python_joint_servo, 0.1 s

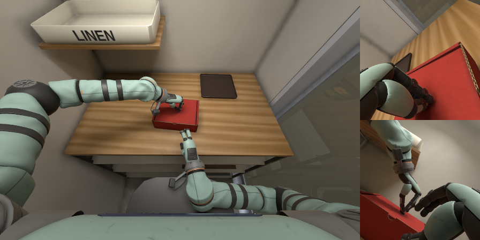R joints 15 26 -76 131 -38 -94 113, 319 -9 926, 71 26 -65, 69 -7 72, 39, tips 12 14 105, 18 65 105, 3 66 105. L joints 76 46 -83 97 91 -33 7, 483 8 906, 3 -14 -99, -36 92 -14, 0, tips 10 -39 102, 20 -40 105, 3 -43 106. Torso joints 275. Base. Head 0 52. Camera 113 0 1389, 54 0 -84, 0 -100 0
right.servo_j([0.261, 0.445, -1.332, 2.279, -0.658, -1.639, 1.975])
right.gripper.move(0.039)
right.move_thumb(0.012, 0.014, 0.105)
right.move_index(0.018, 0.065, 0.105)
right.move_middle(0.003, 0.066, 0.105)
left.servo_j([1.328, 0.800, -1.454, 1.695, 1.586, -0.580, 0.114])
left.gripper.move(0.000)
left.move_thumb(0.010, -0.039, 0.102)
left.move_index(0.020, -0.040, 0.105)
left.move_middle(0.003, -0.043, 0.106)
torso.move(0.275)
base.move(0.000, 0.000, 0.000)
head.move(0.000, 0.908)

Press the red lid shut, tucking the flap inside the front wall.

right.servo_j([0.261, 0.445, -1.332, 2.280, -0.659, -1.640, 1.974])
right.move_thumb(0.012, 0.013, 0.105)
left.servo_j([1.363, 0.828, -1.442, 1.725, 1.631, -0.614, 0.130])
left.move_middle(0.003, -0.042, 0.106)
